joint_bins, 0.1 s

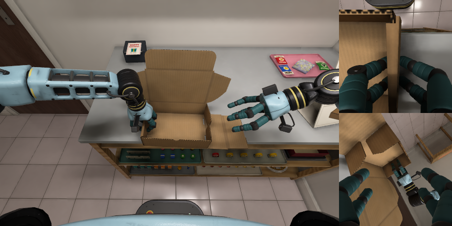R joints 32 88 -40 120 -43 60 49, 381 -195 965, 1 82 -57, -82 34 46, 79, tips 19 -48 131, 19 47 131, -19 47 131, -19 -48 131. L joints 93 37 -109 109 -92 68 159, 424 95 831, 0 -9 -100, 3 100 -9, 3, tips 18 11 128, 19 -8 130, -19 -8 130, -19 11 128. Torso joints 652. Base. Head 1 55. Camera 125 0 1341, 58 1 -82, 1 -100 0

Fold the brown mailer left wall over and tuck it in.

128 128 128 128 128 128 128 181 128 128 128 128 128 128 128 128 128 128 128 128 128 131 128 130 127 128 127 0 128 128 128 128 128 128 128 128 128 128 128 128 128 128 128 128 128 128
